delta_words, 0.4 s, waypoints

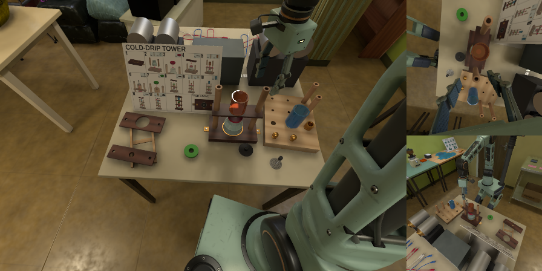R 198 387 429, 0 100 1, -39 -1 92, 71. Base. Camera 696, 0 86 51, 100 0 0

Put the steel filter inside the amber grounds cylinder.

R right 78 down 30 near 18 ccw 8 close 34 B500500500
